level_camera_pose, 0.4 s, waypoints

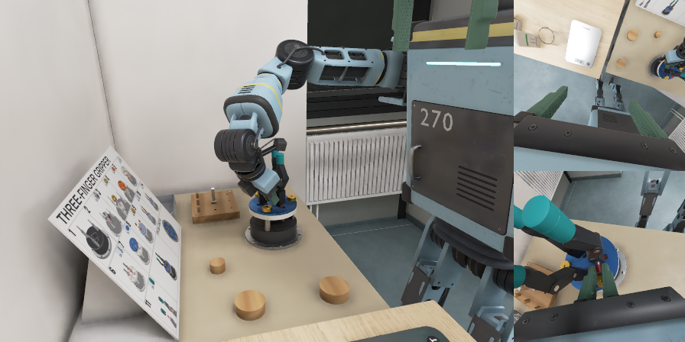R 23 342 769, 35 80 49, 65 17 -74, 11. L 219 -7 442, 0 100 0, -28 0 96, 110. Base. Camera 473, -1 33 94, 100 4 0
R506586442535580549565517426011 L555498361500600500472500596110 B500500500

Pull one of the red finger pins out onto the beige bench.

R493579428531590531531521407000
